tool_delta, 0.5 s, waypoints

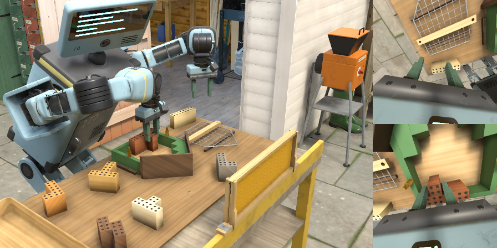R -133 679 1355, 0 100 0, -62 1 -79, 36. L 55 593 1546, 0 100 0, -96 0 -29, 53. Base. Camera 754, 0 42 91, 100 1 0

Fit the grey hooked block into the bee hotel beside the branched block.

R500500478500500500499 L500500500 B500500500
